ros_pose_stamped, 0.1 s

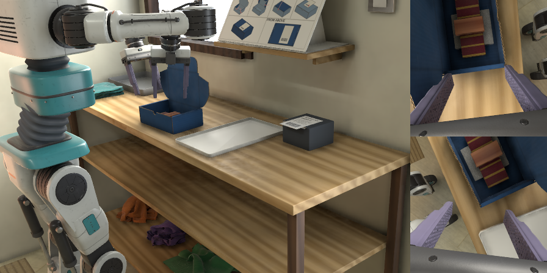R 399 -126 949, 2 18 -98, 81 -58 -9, 90. L 461 103 919, -1 -34 -94, -100 3 0, 90. Base. Camera -541 -1432 1350, 60 73 -33, 75 -65 -6
right_pose: {position: {x: 0.3988, y: -0.1256, z: 0.9489}, orientation: {x: -0.889, y: -0.449, z: -0.053, w: 0.077}}
right_gripper: {position: 0.0900}
left_pose: {position: {x: 0.4607, y: 0.1030, z: 0.9188}, orientation: {x: 0.686, y: -0.707, z: 0.122, w: 0.124}}
left_gripper: {position: 0.0901}
base: {forward: 0.0000, left: 0.0000, turn_left: 0.000}

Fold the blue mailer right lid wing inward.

right_pose: {position: {x: 0.4215, y: -0.1557, z: 0.9418}, orientation: {x: -0.823, y: -0.558, z: -0.063, w: 0.089}}
left_pose: {position: {x: 0.4610, y: 0.1034, z: 0.9190}, orientation: {x: 0.687, y: -0.705, z: 0.122, w: 0.123}}
base: {forward: 0.0000, left: -0.0001, turn_left: 0.000}
